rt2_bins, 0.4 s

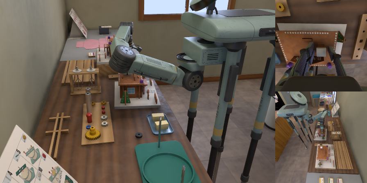R 471 -308 141, 0 0 -100, -16 -99 0, 44. Base. Camera 739 1021 678, -22 -87 -45, -97 24 1

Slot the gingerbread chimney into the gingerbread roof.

0 125 132 158 128 128 128 162 128 128 128
